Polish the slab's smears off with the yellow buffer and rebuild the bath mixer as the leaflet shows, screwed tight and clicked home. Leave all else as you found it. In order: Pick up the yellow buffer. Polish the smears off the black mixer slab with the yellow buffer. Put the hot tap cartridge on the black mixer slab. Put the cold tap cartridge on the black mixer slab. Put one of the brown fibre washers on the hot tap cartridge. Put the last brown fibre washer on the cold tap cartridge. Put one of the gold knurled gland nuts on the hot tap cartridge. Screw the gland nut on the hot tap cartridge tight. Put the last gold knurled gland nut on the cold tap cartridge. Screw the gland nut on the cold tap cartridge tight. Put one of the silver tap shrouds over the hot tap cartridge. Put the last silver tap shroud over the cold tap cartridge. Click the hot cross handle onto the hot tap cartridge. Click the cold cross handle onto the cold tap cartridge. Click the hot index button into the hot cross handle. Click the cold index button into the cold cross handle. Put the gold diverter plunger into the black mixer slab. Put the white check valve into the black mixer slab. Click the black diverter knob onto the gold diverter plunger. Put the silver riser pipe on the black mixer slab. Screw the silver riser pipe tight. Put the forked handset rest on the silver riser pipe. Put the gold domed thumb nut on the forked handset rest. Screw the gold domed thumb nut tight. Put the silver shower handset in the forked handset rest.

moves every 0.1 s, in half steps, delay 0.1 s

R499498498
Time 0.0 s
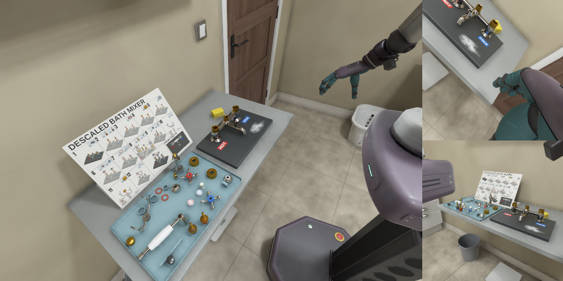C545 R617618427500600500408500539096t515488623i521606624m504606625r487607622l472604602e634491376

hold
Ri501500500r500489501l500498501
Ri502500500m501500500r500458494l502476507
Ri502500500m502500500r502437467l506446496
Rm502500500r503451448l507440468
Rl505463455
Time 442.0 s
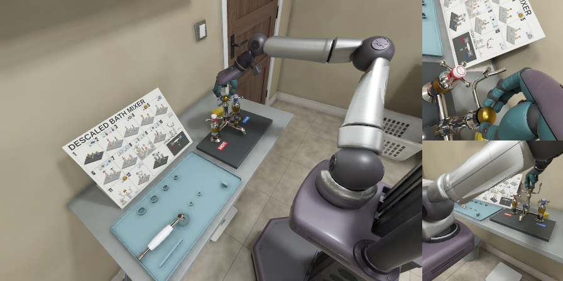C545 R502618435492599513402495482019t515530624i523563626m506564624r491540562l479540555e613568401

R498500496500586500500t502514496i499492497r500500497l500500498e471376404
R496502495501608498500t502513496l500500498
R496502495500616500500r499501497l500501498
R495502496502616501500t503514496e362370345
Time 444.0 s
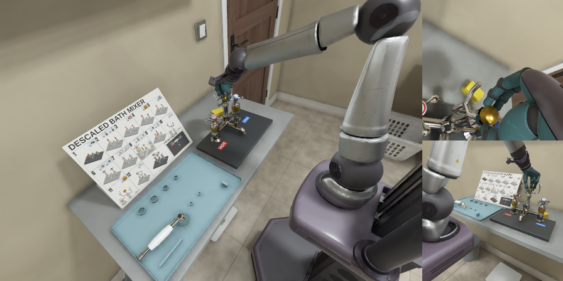C545 R502619434509599512437497578024t513528624i524565625m506567625r490540557l478542551e583533364

R504496501500390503500m500498499e639594631
R506492502501388506500t502504500i500496500m500501500r500500510l501498509
R508490503499384504500t502499500m500502501
R509492505499388504500i500496500
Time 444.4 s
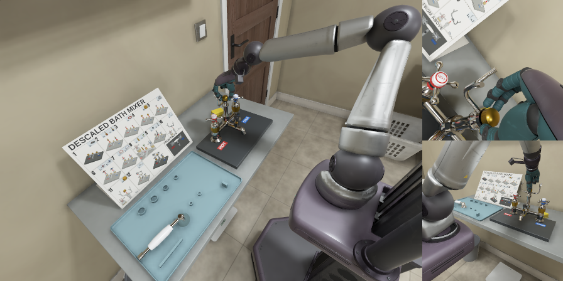C545 R501619434500599515403497524022t514528624i524563625m506567624r490540562l479540556e604545383

R505494504499420504500i500496500
R504498501t500506499i499498499m500498499r500500499l500500499
Rt501514497i498494498m500494498r500500497l500500497
Rt502518496i498492497m500492498
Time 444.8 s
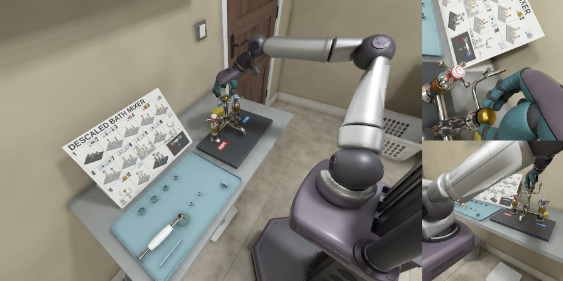C545 R502619435492599513402495482022t515528624i524562626m506567625r490540566l479539559e613567400

Rt501509498i499493498m500498499r500500497l501500497
Rr500500497
R500498497501524498500t501510497i499492497m500497499r500500497l500500498
R497498498501562498500t501511497i498491497r500500497l500500498
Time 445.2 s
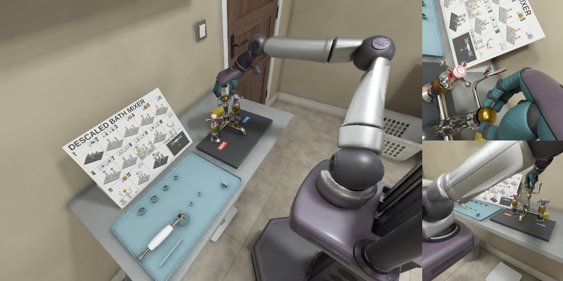C545 R502619435492599512402494482019t515530624i524563626m506565624r490540562l479540556e613568401

R496498495501596498500t502512497m500496499r500500497l500500498
R496500495500612500500l500501498
R495502496500616500500t502513497r500501498l500501498e375354342
R497500498502616501500t503514496i499491497m500496499l500501498
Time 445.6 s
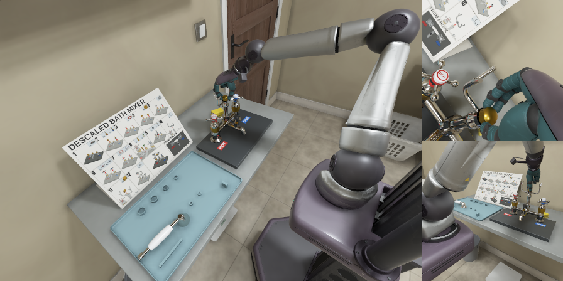C545 R502619435501599514406496534019t514530624i524562625m506564624r490540559l479540553e606548385

R498498499502614501500t504517495i499490497m500495498r499501498e368430383
R498496499503616502500t506519494i498489497m499494498r499501499l500501499
R499496502503624502500
R499496502503624500500t504512497i498492498m500495498e406514510
